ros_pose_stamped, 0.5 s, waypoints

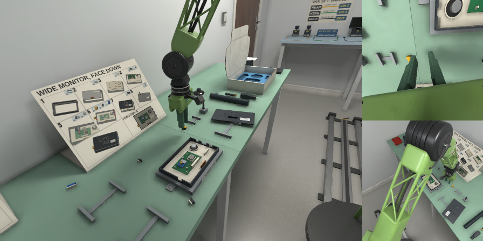R 805 -178 852, 0 0 -100, 37 93 0, 26. Base. Camera 762 425 1246, 7 -85 -52, -100 -4 -8
pose: {position: {x: 0.8055, y: -0.1784, z: 0.8516}, orientation: {x: -0.189, y: -0.982, z: 0.000, w: 0.000}}
gripper: {position: 0.0259}
base: {forward: 0.0000, left: 0.0000, turn_left: 0.000}

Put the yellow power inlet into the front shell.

pose: {position: {x: 0.8152, y: -0.2318, z: 0.8329}, orientation: {x: -0.154, y: -0.988, z: 0.000, w: -0.002}}
base: {forward: 0.0001, left: 0.0000, turn_left: 0.000}
